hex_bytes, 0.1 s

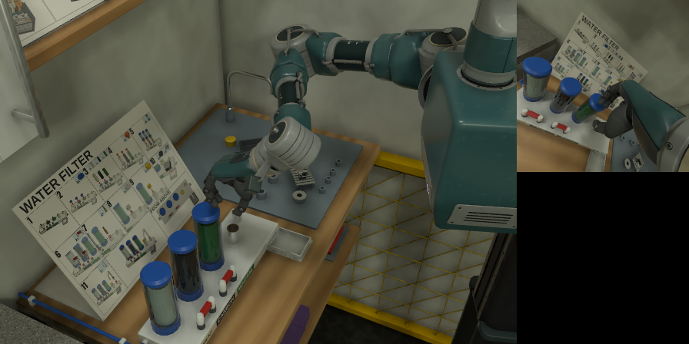R -72 728 780, -12 99 5, -87 -13 48, 33, tips 15 23 124, 23 71 125, 6 71 125, -10 40 65, -22 40 58. Base. Camera 962, -1 64 77, 100 2 0

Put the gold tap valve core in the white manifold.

6ED86A82780E806824A828008008008008008008008008008008008008017F580E800800800
